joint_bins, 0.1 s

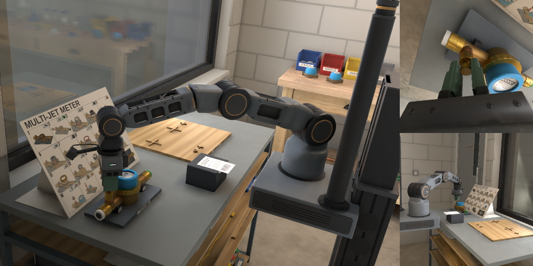R joints -42 67 39 0 74 0, 530 429 113, 0 0 -100, 67 -74 0, 18. Torso joints 523. Base. Camera -25 1240 694, 32 -87 -38, -92 -39 10

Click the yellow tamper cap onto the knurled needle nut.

128 129 128 128 127 128 24 128 128 128 128
